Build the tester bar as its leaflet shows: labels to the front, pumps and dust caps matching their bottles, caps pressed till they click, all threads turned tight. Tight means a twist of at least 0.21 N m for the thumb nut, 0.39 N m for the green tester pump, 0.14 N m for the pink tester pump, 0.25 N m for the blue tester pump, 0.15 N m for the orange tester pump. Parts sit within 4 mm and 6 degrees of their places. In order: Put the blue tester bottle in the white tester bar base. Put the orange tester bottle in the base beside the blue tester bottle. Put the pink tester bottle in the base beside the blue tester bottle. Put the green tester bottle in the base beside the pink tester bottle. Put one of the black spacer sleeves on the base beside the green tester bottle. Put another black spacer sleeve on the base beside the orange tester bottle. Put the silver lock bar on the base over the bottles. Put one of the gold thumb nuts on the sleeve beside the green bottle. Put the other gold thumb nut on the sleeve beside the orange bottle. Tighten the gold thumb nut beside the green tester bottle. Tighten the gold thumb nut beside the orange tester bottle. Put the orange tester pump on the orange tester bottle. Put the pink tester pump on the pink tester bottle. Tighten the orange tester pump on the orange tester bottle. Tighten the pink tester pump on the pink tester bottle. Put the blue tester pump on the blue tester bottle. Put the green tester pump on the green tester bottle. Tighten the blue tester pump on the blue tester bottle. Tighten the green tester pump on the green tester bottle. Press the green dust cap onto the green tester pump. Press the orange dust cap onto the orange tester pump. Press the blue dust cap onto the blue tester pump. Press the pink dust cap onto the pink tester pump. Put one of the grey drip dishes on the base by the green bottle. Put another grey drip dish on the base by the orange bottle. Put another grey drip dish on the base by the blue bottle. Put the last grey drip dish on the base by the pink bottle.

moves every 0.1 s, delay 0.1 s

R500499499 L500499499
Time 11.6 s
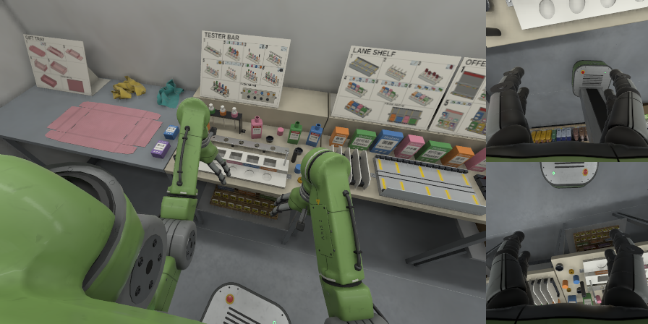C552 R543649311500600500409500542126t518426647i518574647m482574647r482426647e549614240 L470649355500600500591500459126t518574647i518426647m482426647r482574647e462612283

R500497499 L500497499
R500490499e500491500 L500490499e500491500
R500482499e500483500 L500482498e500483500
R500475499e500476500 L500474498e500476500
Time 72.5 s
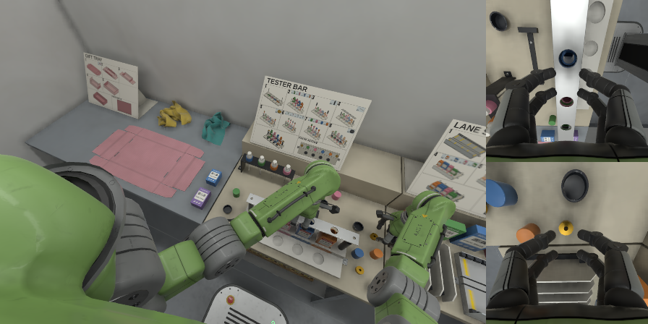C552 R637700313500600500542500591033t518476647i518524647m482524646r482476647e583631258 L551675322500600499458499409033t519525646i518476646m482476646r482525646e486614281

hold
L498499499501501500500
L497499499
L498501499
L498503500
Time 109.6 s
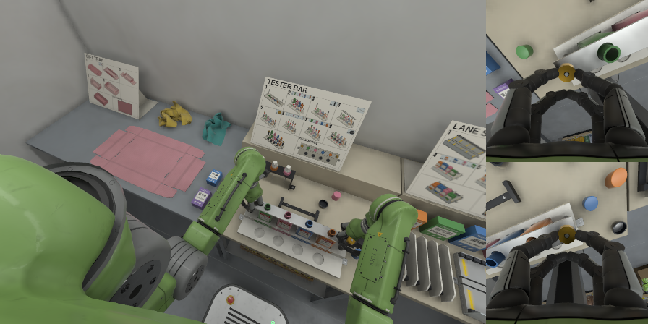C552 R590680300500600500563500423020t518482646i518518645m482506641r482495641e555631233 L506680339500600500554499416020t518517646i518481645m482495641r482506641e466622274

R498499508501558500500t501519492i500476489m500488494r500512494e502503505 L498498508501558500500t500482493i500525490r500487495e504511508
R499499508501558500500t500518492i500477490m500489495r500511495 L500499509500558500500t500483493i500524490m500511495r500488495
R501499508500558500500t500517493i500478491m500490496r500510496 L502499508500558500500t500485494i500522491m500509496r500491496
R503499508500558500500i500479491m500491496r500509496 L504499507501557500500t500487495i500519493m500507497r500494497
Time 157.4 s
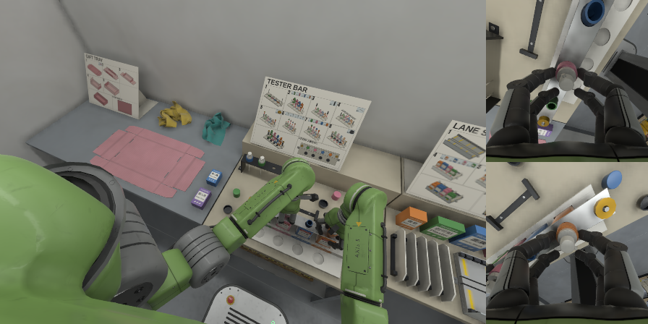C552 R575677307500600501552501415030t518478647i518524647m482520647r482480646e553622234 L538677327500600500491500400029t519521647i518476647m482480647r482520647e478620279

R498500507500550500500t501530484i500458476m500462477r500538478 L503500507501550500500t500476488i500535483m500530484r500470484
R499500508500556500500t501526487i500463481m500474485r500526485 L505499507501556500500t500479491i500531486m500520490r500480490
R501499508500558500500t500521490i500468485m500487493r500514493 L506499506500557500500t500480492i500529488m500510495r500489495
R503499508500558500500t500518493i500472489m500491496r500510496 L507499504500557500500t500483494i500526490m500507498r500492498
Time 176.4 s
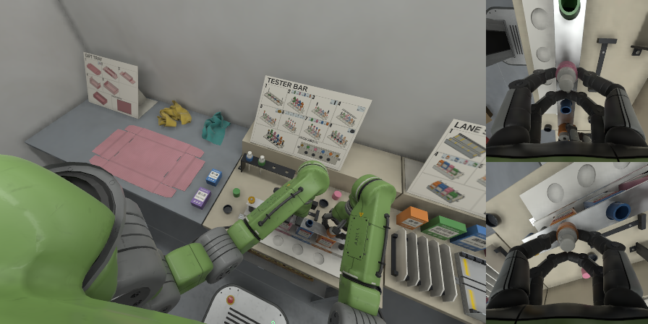C552 R582677313500600500433500575025t518481646i518521646m482505641r482496641e556634242 L547678324500600500541500591024t520519646i518479646m482495641r482504641e485631281

Ri499449465
R499499499500502500500
R500499498500508500500 Li501549468m500531478
R501499497500514500500
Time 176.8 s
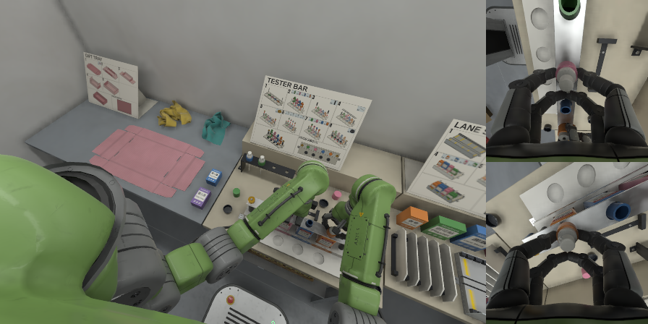C552 R582677313500600500434500575025t518481646i518521646m482505641r482496641e556634242 L547678325500600500541500591024t519519646i518479646m482495641r482504641e485631281

R501499497500516500500i499449466
R500499497500517500500i499449466
R500499497500517500500i499449466 Lt499465481i501549468r500469478
R500499497500517500500i499449466 Li501549468
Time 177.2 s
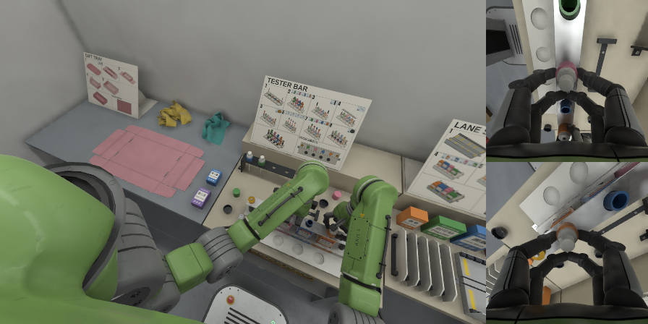C552 R583677312500600500451500587025t518481646i518521646m482505641r482496641e557635242 L547678325500600500541500591024t519519646i518479647m482495641r482504641e485631281

R500499496500517500500i499449466 Li501549468
R500499496500517500500i499449466 Li501549468
R500499496500517500500i498449466 Li501549468
R500499496500517500500i498449466 Li502549468
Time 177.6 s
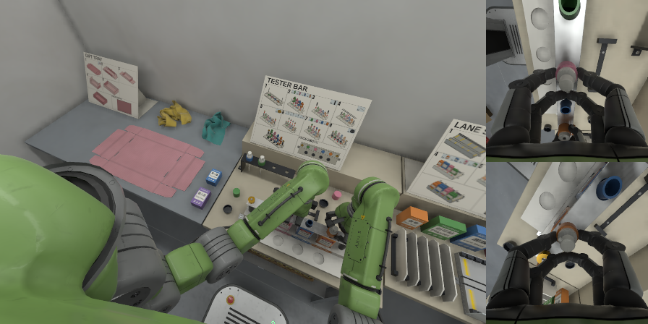C552 R583677311499600500473500596025t517481646i518521646m482505641r482496641e556636241 L547678325500600500541500591025t520519646i518479647m482495641r482504641e485631281

R500499496500517500500i498449466 Li502549468
R500499496500517500500i498449466 Li502549468
R499499496499518500500t502536479i498449465 Li502549468
R498499496499517500500i498449465 Li502549468
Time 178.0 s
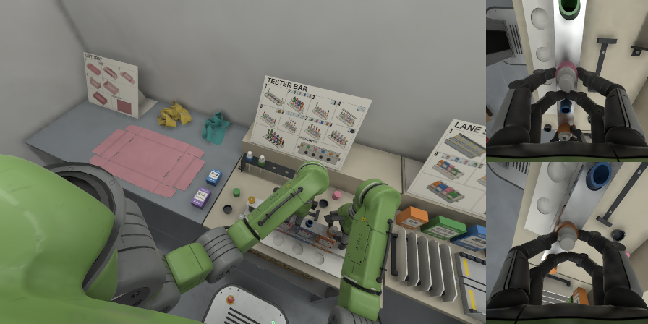C552 R584677310500600501496499600024t517481646i518521646m482505641r482496641e556638241 L547678325500600500541500591025t520519646i518479646m482495641r482504641e485631281

R497499498500512500500t502535480i498449466r500533476 Li502549468
R497499498500508500500i498450466 Li502549468
R497499498500507500500t503535480i498450466r500532476 Li502549468
R498499500500499500500i497450466 L498499499500500500500i502549468
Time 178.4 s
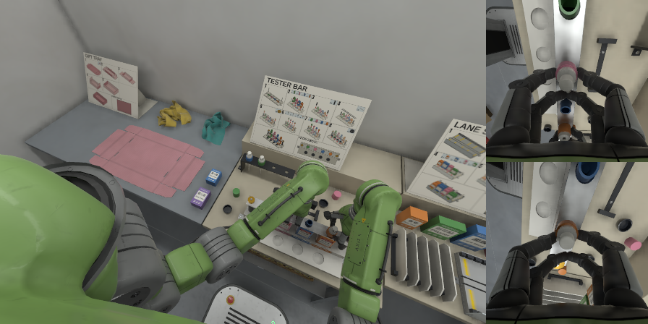C552 R584677309500600500513500599023t516482646i518521646m482505641r482496641e556638240 L546678325500600500541500591025t520519646i518479646m482495641r482504641e484631282

R498499500i497450466 Li502549468
Ri497450466 Li502549468
Ri497450466 Li503549468
R497499499500501500500i497450466 Li503549468
Rt501522490i498466484m500479488r500521487 Lt499477490i502533484m500520488r500480488
R497498499t500504499i500493499m500496499r500504499 Lt500496499i500506499m500504499r500496499
Rt500499500i500501500m500501500r500499500 L499498499t500501500i500499500m500499500r500501500
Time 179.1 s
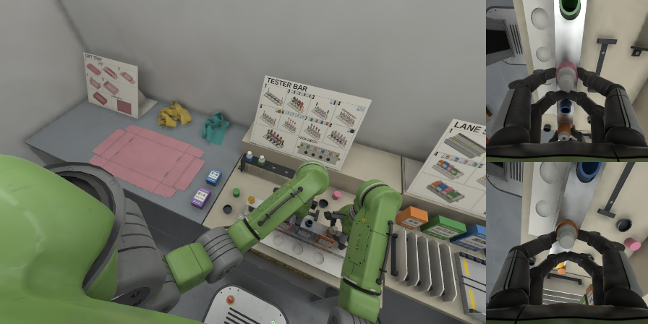C552 R584677309500600500511500599023t517481646i518521646m482505641r482496641e556638240 L546678325500600500541500591025t520520646i518479647m482494641r482504641e484631281

Rt501499500r500499500 Lt500501500i500499500r500501500
Rt501499499i500501499m500501499r500499499 Lt500501499i500499499m500499499r500501499
Rt501498499i500501499m500501499r500499499 Lt500502500i500498500m500499500r500502500
R499495500t501494500i500505500m500511502r500489502 L498494500t499506500i500495500m500489502r500511502
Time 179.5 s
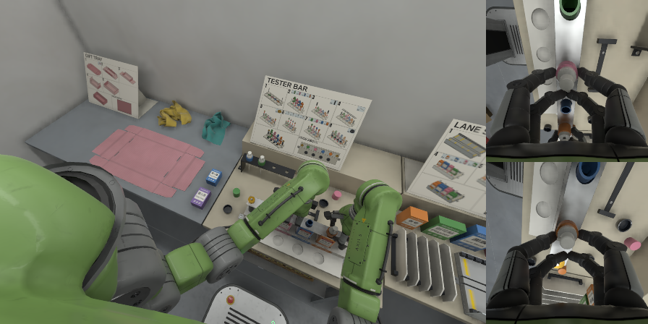C552 R584677309500600500512500599029t517479646i518524647m482508642r482493642e556638240 L547677325499600500541500591030t520523647i518476647m482492642r482506642e485630282

R501484499500499500500t501493501i500505500m500514504r500484504 L497483501500499500500t499506500i500495500m500486504r500516504
R510476497500493500500i500504500m500514504r500484504 L491471504500494500500t499504500i500498500m500486504r500515504
R528475493500482500500t500500501i500499500m500510503r500489503 L478464512500484500500t499499500i500501500m500490503r500511503
R544480490500472500500t500502500i500498500 L464466521500475500500r500506501
